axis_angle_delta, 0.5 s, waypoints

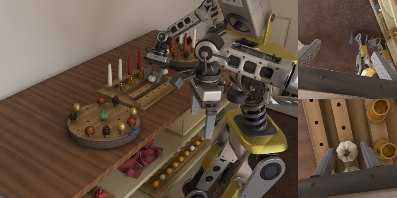R 251 -528 54, 30 30 -91, 71 -71 0, 54. L 296 341 356, 0 0 -100, 0 -100 0, 110. Base. Camera 608 1184 914, -17 -86 -49, -98 18 3

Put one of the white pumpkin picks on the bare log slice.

right position: 0.0 0.0 1.5; gripper: 0.1
base: 0.0 0.0 0.0
